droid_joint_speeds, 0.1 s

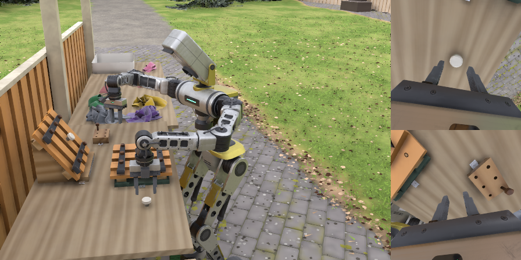R joints 97 73 -84 118 98 -100 15, 367 -311 128, 0 1 -100, 51 -86 -1, 34. L joints 84 42 -78 69 83 -96 -93, 551 299 68, 0 0 -100, -88 48 0, 55. Torso joints 366. Base. Camera 1168 1409 818, -56 -74 -37, -80 61 1

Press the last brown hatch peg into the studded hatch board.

[-0.07, 0.25, 0.06, -0.56, -0.14, -0.08, -0.82, 0.69, 0.00, 0.00, 0.00, 0.00, 0.00, 0.00, 0.00, 0.50, 0.000, 0.000, 0.000, 0.00]
